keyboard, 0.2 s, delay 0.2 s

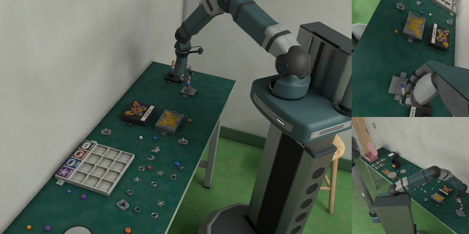R 115 993 1636, 44 80 41, -59 60 -54, 6, tips 12 16 126, 19 37 109, 5 39 107. Base. Camera 1083, 4 60 80, 100 -6 0

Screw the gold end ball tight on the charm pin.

> a2 r1 w4 e18 x3
